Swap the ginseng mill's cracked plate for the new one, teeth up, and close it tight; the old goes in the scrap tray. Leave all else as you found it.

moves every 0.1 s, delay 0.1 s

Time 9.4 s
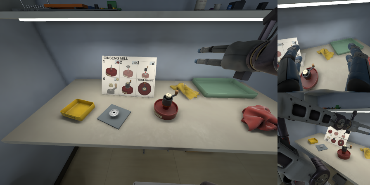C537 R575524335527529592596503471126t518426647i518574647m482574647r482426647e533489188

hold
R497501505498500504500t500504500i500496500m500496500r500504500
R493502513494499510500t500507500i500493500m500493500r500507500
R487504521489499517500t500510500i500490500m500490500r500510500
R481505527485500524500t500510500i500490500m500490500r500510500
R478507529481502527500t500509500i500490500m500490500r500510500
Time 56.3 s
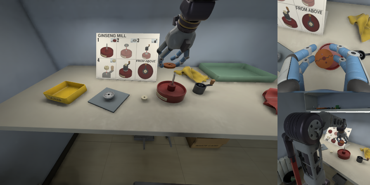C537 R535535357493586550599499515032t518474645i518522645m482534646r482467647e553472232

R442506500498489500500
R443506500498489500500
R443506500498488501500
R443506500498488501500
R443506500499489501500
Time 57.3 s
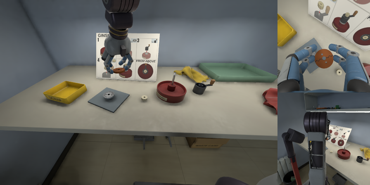C537 R475542357477589540586500552029t518475645i518521644m482534646r482467647e545472254

R443506500500489501500
R443506500500489502500
R444506500500489502500
R444505499500489502500
R444506499501488502500
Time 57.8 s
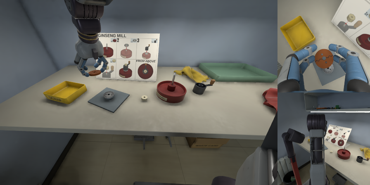C537 R449544356469589535575501566029t518475645i518521644m482534646r482467647e532475266

R444506500501488502500
R444505500501489502500
R444507499501489502500
R444508498502488502500
R450516499502488503500
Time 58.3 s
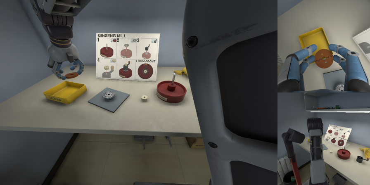C537 R417548355460587528559501581029t518475645i518521644m482534646r482467647e515483276

R458525499502488503500
R473528500502490503500
R487524499501493502500
R497514500
hold
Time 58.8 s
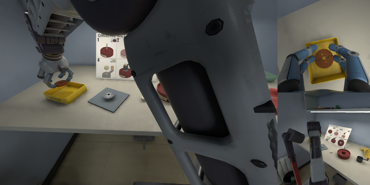C537 R401560355453585523545500589029t518475645i518521644m482534646r482467647e504490282

hold
hold
R507504499
R512510498
R512517498
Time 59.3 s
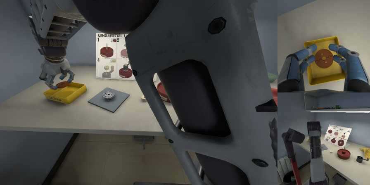C537 R403561355453585523545501589029t518475645i518521644m482534646r482467647e504490283

R508522498501499500500
R505522499
R502517500500500500500
R500513500
R500510500m500487498
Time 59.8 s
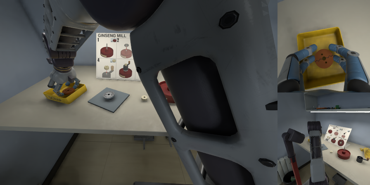C537 R405570354452585523544500590029t518475645i518521644m482534646r482467647e506489282

R500505500t500496501i500505501m500491499r500508499
R500501500t500490502i500512502m500499500r500500499
Rt500487501i500517502m500505500r500495500
Rm500506500r500494500
Rt500494500m500506500
